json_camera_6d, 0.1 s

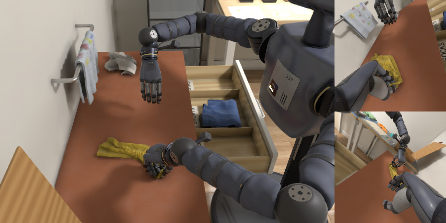R -41 -55 1186, 1 86 51, 12 51 -85, 36, tips 15 21 124, 21 72 125, 4 72 125, -12 73 121, -28 75 109. L -19 184 1017, -4 74 67, 62 55 -56, 0, tips 16 -32 123, 21 -46 124, 5 -44 124, -13 -46 122, -27 -49 110. Base. Camera 1550, 0 -77 -63
{"right": {"position": [-0.041, -0.055, 1.186], "rotation": [0.993, -0.073, 0.095, 0.119, 0.510, -0.852], "gripper": 0.036, "thumb": [0.015, 0.021, 0.124], "index": [0.021, 0.072, 0.125], "middle": [0.004, 0.072, 0.125], "ring": [-0.012, 0.073, 0.121], "little": [-0.028, 0.075, 0.109]}, "left": {"position": [-0.019, 0.184, 1.017], "rotation": [0.779, -0.397, 0.485, 0.625, 0.546, -0.558], "gripper": 0.000, "thumb": [0.016, -0.032, 0.123], "index": [0.021, -0.046, 0.124], "middle": [0.005, -0.044, 0.124], "ring": [-0.013, -0.046, 0.122], "little": [-0.027, -0.049, 0.110]}, "base": [0.000, 0.000, 0.000]}

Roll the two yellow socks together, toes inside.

{"right": {"position": [-0.042, -0.054, 1.186], "rotation": [0.993, -0.073, 0.095, 0.119, 0.510, -0.852], "gripper": 0.036, "thumb": [0.015, 0.021, 0.124], "index": [0.021, 0.072, 0.125], "middle": [0.004, 0.073, 0.125], "ring": [-0.012, 0.072, 0.121], "little": [-0.028, 0.075, 0.109]}, "left": {"position": [-0.018, 0.182, 1.015], "rotation": [0.779, -0.398, 0.484, 0.625, 0.541, -0.562], "gripper": 0.000, "thumb": [0.021, -0.070, 0.104], "index": [0.018, -0.025, 0.112], "middle": [0.005, -0.036, 0.119], "ring": [-0.013, -0.046, 0.122], "little": [-0.028, -0.050, 0.109]}, "base": [0.000, 0.000, 0.000]}
